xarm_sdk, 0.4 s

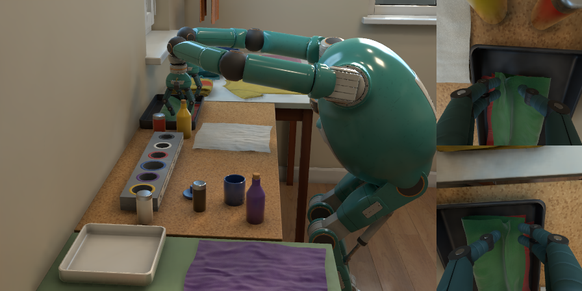R 652 -157 46, 0 -1 -100, -100 -7 0, 28, tips 0 -23 146, 12 22 146, -12 22 146. L 642 49 48, 1 -1 -100, 100 8 1, 28, tips 0 23 146, 12 -22 147, -12 -22 147. Base. Camera 224 1875 663, 14 -92 -37, -99 -15 0
right.set_servo_cartesian([652.3, -156.8, 45.6, 179.7, -0.4, -86.1])
right.set_gripper_position(188)
right.move_thumb(0.0, -22.9, 145.6)
right.move_index(11.5, 22.2, 146.4)
right.move_middle(-11.5, 22.0, 146.4)
left.set_servo_cartesian([641.6, 49.3, 47.6, 179.7, 0.3, 94.3])
left.set_gripper_position(187)
left.move_thumb(0.0, 23.0, 145.7)
left.move_index(11.5, -22.1, 146.9)
left.move_middle(-11.5, -21.7, 146.8)
base.move(0.0, 0.0, 0.0)

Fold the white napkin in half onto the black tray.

right.set_servo_cartesian([648.0, -157.5, 76.9, 179.8, -0.3, -85.6])
right.move_thumb(0.0, -23.5, 145.5)
right.move_index(11.5, 22.3, 146.5)
right.move_middle(-11.5, 22.1, 146.3)
left.set_servo_cartesian([637.5, 49.0, 77.2, 180.0, 0.3, 94.3])
left.set_gripper_position(189)
left.move_thumb(0.0, 23.2, 145.7)
left.move_index(11.5, -22.3, 147.0)
left.move_middle(-11.5, -22.4, 147.0)
base.move(0.0, 0.2, 0.0)
